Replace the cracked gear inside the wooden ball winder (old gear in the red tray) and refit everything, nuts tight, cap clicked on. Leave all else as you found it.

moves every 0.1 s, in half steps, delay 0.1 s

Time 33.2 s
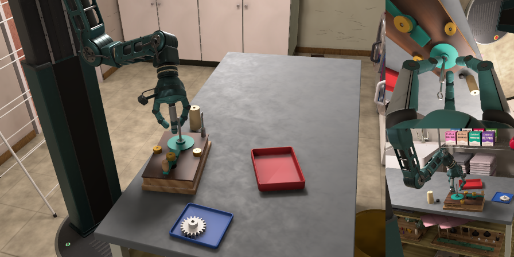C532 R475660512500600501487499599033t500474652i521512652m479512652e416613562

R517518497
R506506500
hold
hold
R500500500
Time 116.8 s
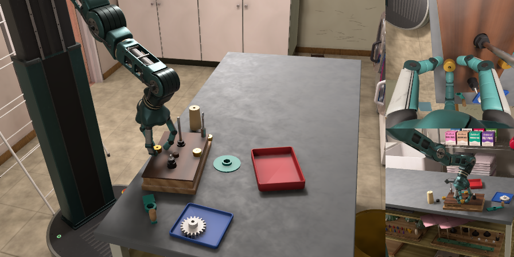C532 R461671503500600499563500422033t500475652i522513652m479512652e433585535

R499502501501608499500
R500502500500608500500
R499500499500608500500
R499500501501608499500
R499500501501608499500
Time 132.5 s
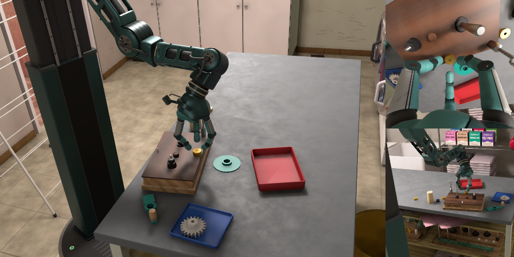C532 R491665496500600500589500545033t500475653i522513652m478513652e450599539

R503524500
R500518500
R499512499
R500506500
R500502500
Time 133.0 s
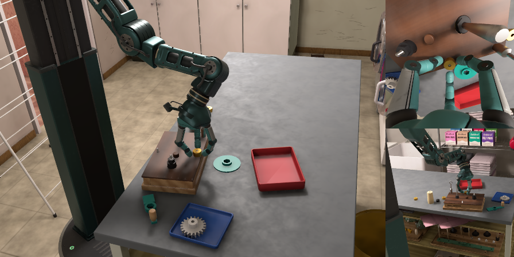C532 R491671496500600500589500546033t500475653i522513652m478513652e452598538

hold
hold
Rt500506500i496498500m504498500
R500498500500496500500
R500498500500484500500t500506500i496498500m504498500
R500500500500466500500t500502500i496498500m504498500
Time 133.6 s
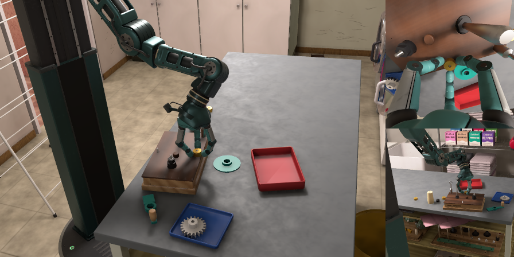C532 R491671496500600500589500546027t500479653i519511652m480511652e452598538

R500502500500434500500t500501499i496498500m504498500
R501504501500404500500t500506498i495497498m504497498
R500506500500388500500t500513494i487492492m512493493
R499504501499384499500t500519491i479488487m519489488
R499504501499384499500t500520490i478487486m519489488
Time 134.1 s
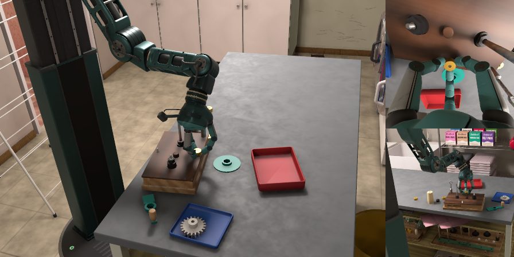C532 R491672496500600501541499591021t500481653i517510652m485509651e442605545

R497502500500386500500
R499502499500392500500
R499502499499400499500
R499502499500430497500t500518491
R500502497501468499500
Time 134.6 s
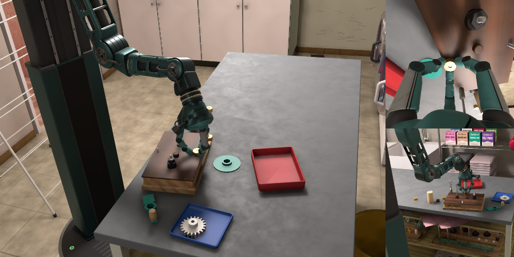C532 R491672496499600500446500584019t500482652i517510652m486508651e428611550

hold
hold
R500502497t500517492i480488489m516491491
R500502497500504500500t500508497i491494496m508496497
R500498497500518500500t500499500i500500501m500500501
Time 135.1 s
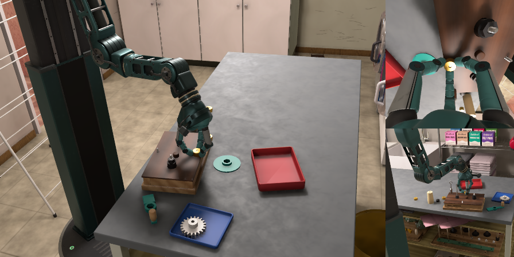C532 R491672496500600500434500575020t500482652i517510652m485508651e427611550

R500496497503536500500t500499500i501500500m499500500
R500498497503568500500t500499499i501501499m499501499
R500500500501594501500t500498500i502501499m499501499
R500500500501610501500t500497500i503502500m498501499
R500500500500614500500t500497500m498501499
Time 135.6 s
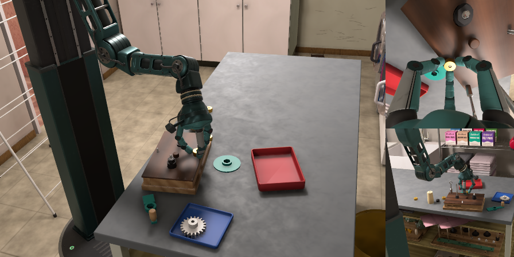C532 R491671496500600501483499599026t500479653i519511652m482510652e431610550

R501498499499614501500i501500500
R501500499499614501500t500498500m499501501
R501500499500614500500i501500500m498501501
R500500500501614501500m498501501
R500498500501614501500
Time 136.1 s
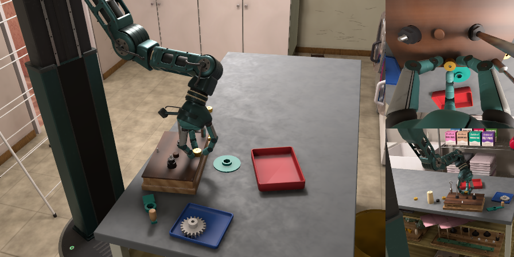C532 R491671496501600500577500564031t500475653i521512652m480512652e447602542

R501498499500614500500
R501498499500614500500
R499498499501614501500
R499500499501614501500
R499500499500614500500
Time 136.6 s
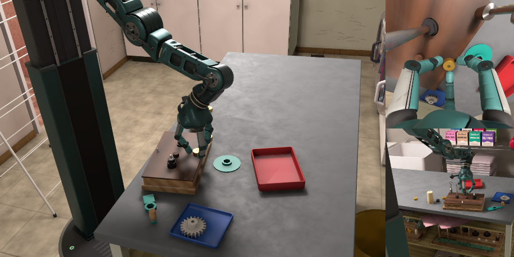C532 R491671496500600500594500466033t500475653i521512652m479512652e459587528

R497500500500614500500
R497500500501614499500
R499500501501614499500
R499500501500614500500
R499500501500614500500
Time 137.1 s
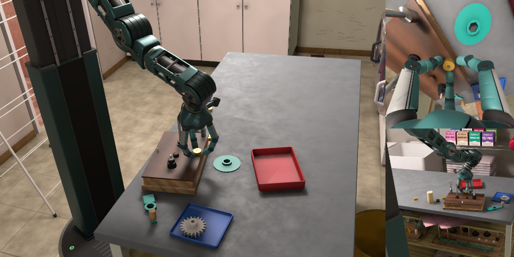C532 R491671496500600500518500402033t500475653i521512652m479512652e452589522

R499502501500612500500
R499502501501612499500
R499500501500614500500
R497500500500614500500
R499500501499614499500
